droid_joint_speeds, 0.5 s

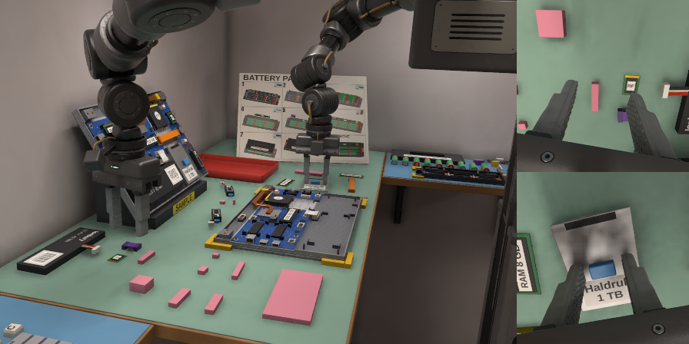R joints 73 43 -121 114 -54 -27 55, 362 -301 842, 0 0 -100, -99 -16 0, 38. L joints 77 32 -104 78 -68 -6 34, 556 293 898, 0 0 -100, 98 -20 0, 50. Torso joints 871. Base. Camera 95 987 1222, 30 -91 -27, -95 -32 3

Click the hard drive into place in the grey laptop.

[0.00, 0.00, 0.00, 0.00, 0.00, 0.00, 0.00, 0.86, 0.00, 0.00, 0.00, 0.00, 0.00, 0.00, 0.00, 0.55, 0.000, 0.000, 0.000, 0.000]
